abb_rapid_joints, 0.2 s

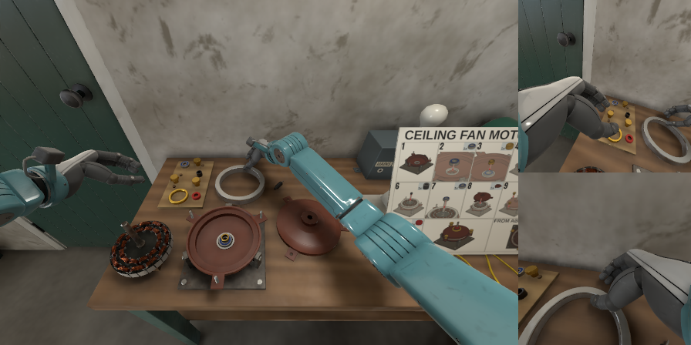R joints 67 1 -43 61 28 -52 62, 714 36 45, 11 61 -79, 98 -17 0, 36, tips 15 21 124, 21 72 125, 4 73 126. L joints 22 76 -9 135 41 -53 109, 528 280 171, 44 -63 -64, -82 -57 0, 36, tips 15 -21 124, 21 -72 125, 4 -72 125. Torso joints 198. Base. Head 0 43. Camera 199 0 476, 73 0 -68, 0 -100 0
T_ROB_R: MoveAbsJ [66.7,1.5,-43.2,61.1,27.5,-52.1,62.0], vmax, fine, tool0;
T_ROB_R: g_MoveTo 35.9;
T_ROB_R: Set_thumb [15.4,21.5,124.3];
T_ROB_R: Set_index [21.1,72.1,125.4];
T_ROB_R: Set_middle [3.9,72.6,125.8];
T_ROB_L: MoveAbsJ [22.0,75.6,-9.0,135.2,41.3,-53.5,109.1], vmax, fine, tool0;
T_ROB_L: g_MoveTo 36.1;
T_ROB_L: Set_thumb [15.0,-21.0,124.2];
T_ROB_L: Set_index [21.0,-71.8,125.1];
T_ROB_L: Set_middle [4.4,-72.4,125.3];
Set_torso [198.3];
Set_base [0.0,0.0,0.0];
Set_head [-0.1,42.9];

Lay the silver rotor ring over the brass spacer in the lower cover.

T_ROB_R: MoveAbsJ [66.2,-0.1,-43.6,57.6,26.7,-49.0,61.5], vmax, fine, tool0;
T_ROB_R: g_MoveTo 36.2;
T_ROB_R: Set_thumb [15.5,21.1,124.4];
T_ROB_R: Set_index [21.1,71.3,124.6];
T_ROB_L: g_MoveTo 36.0;
T_ROB_L: Set_thumb [15.2,-20.6,124.2];
T_ROB_L: Set_index [20.9,-71.9,124.9];
T_ROB_L: Set_middle [4.4,-72.1,125.8];
Set_head [-0.2,42.9];
